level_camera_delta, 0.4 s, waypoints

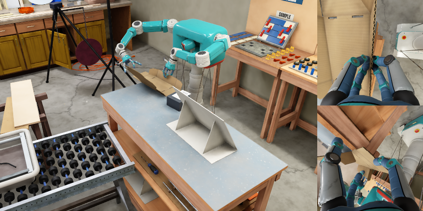R -216 1026 2173, 52 62 -59, 75 0 66, 126, tips 0 -74 122, 18 0 123, 0 98 107, -35 0 123. L 60 1023 2038, -37 93 -1, 6 4 100, 4, tips 0 9 122, 7 0 123, 0 -8 122, -8 0 122. Base. Camera 1067, 0 54 84, 100 0 0

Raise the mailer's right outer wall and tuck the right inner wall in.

R500500500500501500500t500500500i500500500m500500500r500500500 L500500500500500500496t500492495i480500486m501517489r518500488 B535500500
